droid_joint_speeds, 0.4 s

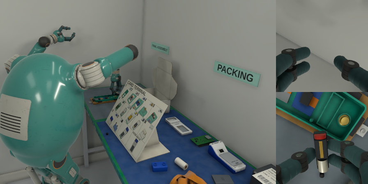R joints 115 41 -107 76 112 -66 64, 560 -101 80, 0 -1 -100, 98 -20 0, 14, tips 0 -16 145, 12 14 147, -12 15 146. L joints 48 54 9 129 -154 54 72, 567 279 492, 95 -19 23, -7 61 79, 33, tips 0 26 146, 12 -24 147, -12 -25 147. Torso joints 450. Base. Camera -792 -803 659, 87 34 -35, 37 -93 4

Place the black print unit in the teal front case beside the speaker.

[-0.02, -0.25, -0.01, -0.34, 0.09, -0.02, 0.61, 1.00, 0.000, 0.000, 0.000, 0.000, 0.000, 0.000, 0.000, 0.000, 0.000, 0.00, 0.00, 0.00, 0.00, 0.00, 0.00, 0.00, 0.74, 0.000, 0.000, 0.000, 0.000, 0.000, 0.000, 0.000, 0.000, 0.000, 0.000, 0.000, 0.000, 0.000]
